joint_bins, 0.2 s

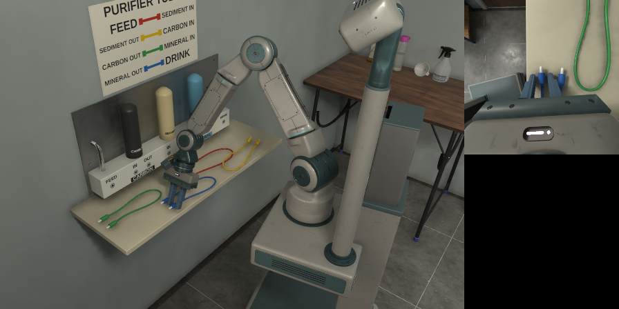R joints 25 34 38 125 11 20 -84, 477 140 15, 7 41 -91, 99 -16 0, 24. Torso joints 428. Base. Camera -137 1039 928, 34 -76 -55, -91 -42 1

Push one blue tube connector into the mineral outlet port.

128 128 128 128 128 128 128 1 128 128 128 128
